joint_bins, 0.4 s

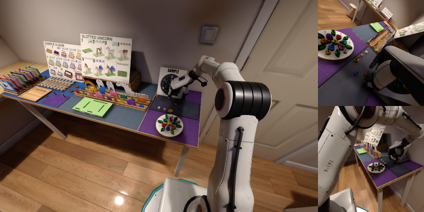R joints -7 34 75 11 92 -131, 642 209 49, 0 1 -100, -17 98 1, 25, tips 21 34 176, 21 99 178, 9 62 106, -14 58 93, -30 55 85. Torso joints 324. Camera 21 177 611, 68 17 -71, 25 -97 0

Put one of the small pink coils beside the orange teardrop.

128 129 127 128 128 128 45 128 130 128 128 126 128 128 128 128 128 128 128 128 128 128 128
